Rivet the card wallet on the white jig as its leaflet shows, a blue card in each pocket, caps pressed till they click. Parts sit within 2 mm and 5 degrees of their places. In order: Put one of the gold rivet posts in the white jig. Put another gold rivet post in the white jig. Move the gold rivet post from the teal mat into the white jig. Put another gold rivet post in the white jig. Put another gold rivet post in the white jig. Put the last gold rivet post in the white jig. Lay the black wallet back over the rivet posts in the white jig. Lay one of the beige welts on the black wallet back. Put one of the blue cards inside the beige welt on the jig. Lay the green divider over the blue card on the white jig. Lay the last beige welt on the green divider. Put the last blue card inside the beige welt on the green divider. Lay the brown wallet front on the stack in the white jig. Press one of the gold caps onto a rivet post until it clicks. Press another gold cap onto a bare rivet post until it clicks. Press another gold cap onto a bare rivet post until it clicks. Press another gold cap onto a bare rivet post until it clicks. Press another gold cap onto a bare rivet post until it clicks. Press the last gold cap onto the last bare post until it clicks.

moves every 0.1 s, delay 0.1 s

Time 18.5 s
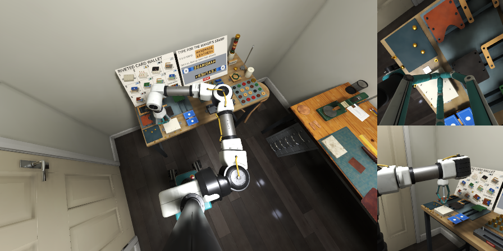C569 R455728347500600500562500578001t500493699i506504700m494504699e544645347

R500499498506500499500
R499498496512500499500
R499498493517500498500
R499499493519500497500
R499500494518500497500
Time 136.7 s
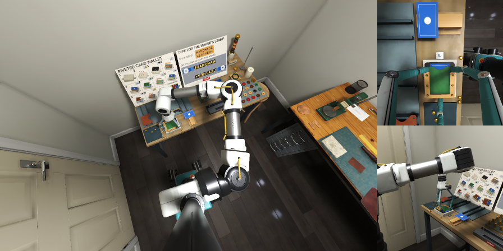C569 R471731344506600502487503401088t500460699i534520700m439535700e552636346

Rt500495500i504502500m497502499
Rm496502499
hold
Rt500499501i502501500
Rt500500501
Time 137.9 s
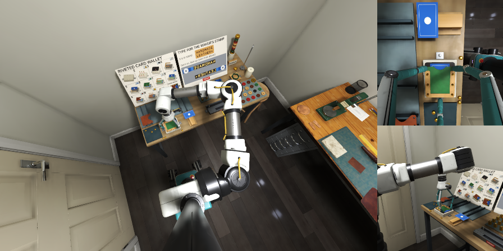C569 R471731344506600502487503401097t500455700i538522700m435538699e552636346

R508490504
R519491512500500501500
R531495519
R543498527499500502500
R549499531499500502500
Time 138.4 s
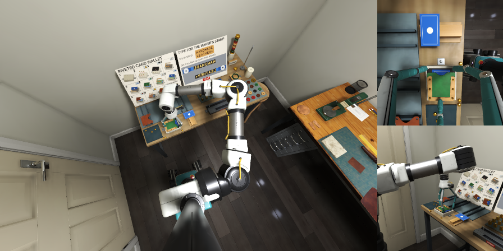C569 R478728348506600502487503401099t500455700i538522700m432539700e560635345

R552499532499500503500
R551499531499500502500e551506486
R546499529499500502500e543505486
R540499526499499502500e535504487
R532499521
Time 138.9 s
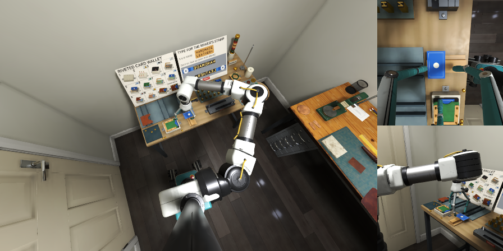C569 R499728362501600500487501401099t500455700i538522700m432539700e582637340

R526501516
R516503510
R509505505
hold
hold
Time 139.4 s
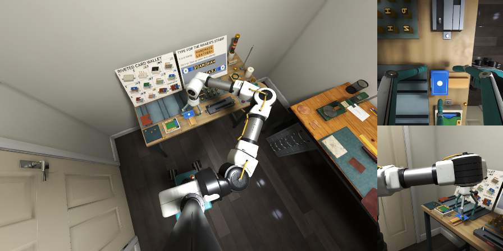C569 R509729369500600500488500401099t500455700i538522700m432539700e590639336

hold
hold
Rt500514500i487492500m494503500
hold
Rt500514500i487492500
Rt500510500i492496500
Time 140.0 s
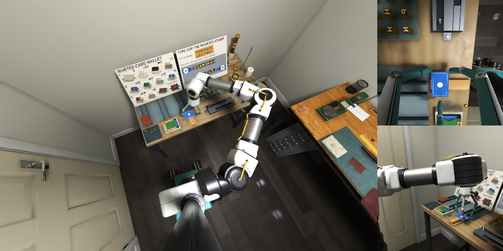C569 R509729369500600500488500401086t500468700i527516700m427542700e590639336

hold
hold
R500499499i499499500
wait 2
R499503499
R499507499
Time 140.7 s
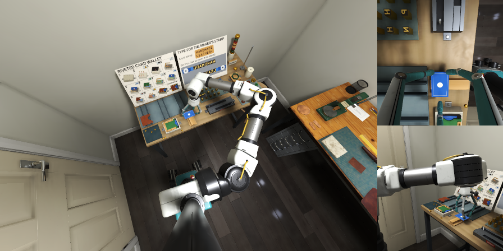C569 R510729369500600500488500401076t500476700i521512700m427542700e590639336

R499509499
R499507499
hold
R499501498501500499500
hold
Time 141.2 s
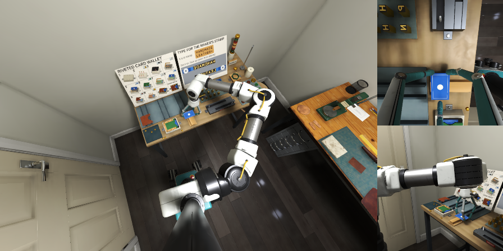C569 R509733369500600500488500401076t500476700i521512700m427542700e590640336

R497499498
hold
hold
hold
hold
